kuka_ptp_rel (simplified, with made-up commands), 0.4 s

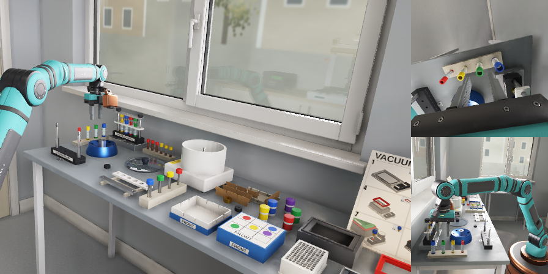R joints -17 32 61 0 87 119, 927 261 128, 0 0 -100, 98 -20 0, 36. Camera -383 -913 533, 89 38 -26, 41 -90 10

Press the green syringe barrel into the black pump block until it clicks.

PTP_REL {A1 0.00, A2 -0.09, A3 0.18, A4 0.00, A5 -0.09, A6 0.00}
